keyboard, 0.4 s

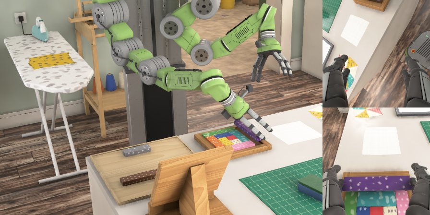R 282 801 1704, 59 77 24, 37 0 -93, 126, tips 18 -86 139, 18 86 140, -18 87 139, -18 -86 139. L 400 727 1998, 1 88 -48, -73 33 59, 126, tips 18 74 147, 18 -74 147, -18 -74 147, -18 74 147. Base. Camera 857, -2 39 92, 100 6 0

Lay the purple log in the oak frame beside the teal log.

R> a2 f10 s1 middle 0 -1 0
